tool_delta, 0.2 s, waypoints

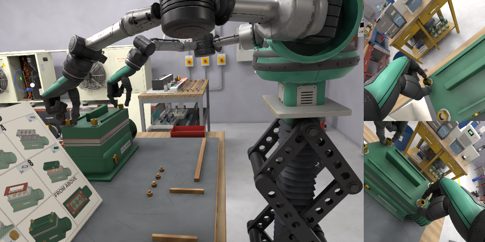R -231 175 913, 1 100 0, -100 1 -5, 12, tips 15 27 125, 15 66 125, 7 43 74, -10 40 66, -21 39 59. L -343 179 723, 0 100 0, 97 -1 -24, 12, tips 15 -27 125, 15 -66 125, 6 -43 74, -10 -40 66, -22 -39 59. Base. Camera 374, -2 27 96, 100 6 0

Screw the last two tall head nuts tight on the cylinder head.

R500500500500500500492t500506500i500496501m500500500r500500500l500501500 L500500500500500500492t500494500i501505500m500500500r500500500l500500500 B500500500
